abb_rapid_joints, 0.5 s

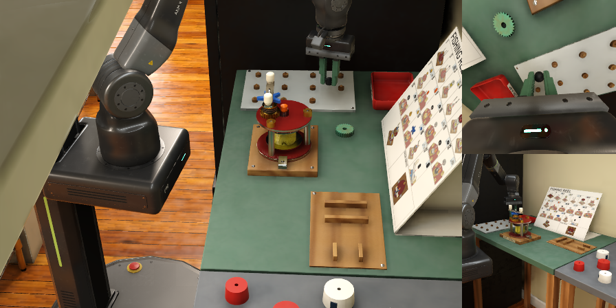R joints -41 40 83 0 57 -43, 494 288 78, 0 0 -100, -99 11 0, 18. Torso joints 464. Base. Camera 729 -1367 1041, -24 78 -58, 96 26 -4
MoveAbsJ [-40.6,40.0,82.6,0.2,57.1,-43.1], vmax, fine, tool0;
g_MoveTo 18.1;
Set_torso [463.8];
Set_base [0.0,0.0,0.0];

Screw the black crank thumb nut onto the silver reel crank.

MoveAbsJ [-32.7,27.5,89.3,0.1,63.3,-86.5], vmax, fine, tool0;
g_MoveTo 0.5;
Set_base [0.0,0.1,0.0];
